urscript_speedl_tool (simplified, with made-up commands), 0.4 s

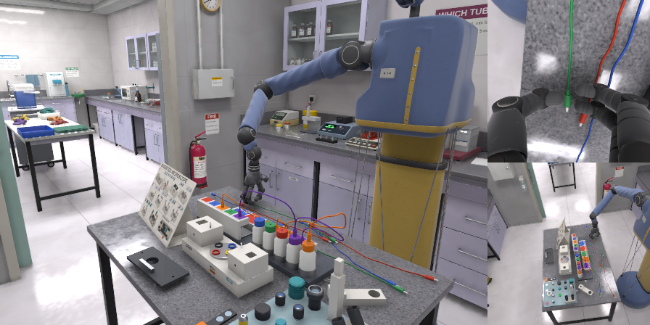R 49 673 1626, 0 100 0, -63 0 -77, 15, tips 0 -18 156, 15 19 158, -15 21 158. Base. Camera 690, 0 27 96, 100 1 0

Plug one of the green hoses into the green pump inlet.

speedl(in_tool([0.002, -0.001, 0.040, 0.00, 0.00, 0.00]), a=5)
rq_move(219)
set_thumb([0.000, -0.027, 0.014])
set_index([0.000, 0.017, 0.012])
set_middle([0.000, 0.016, 0.012])
set_base([0.000, 0.000, 0.000])
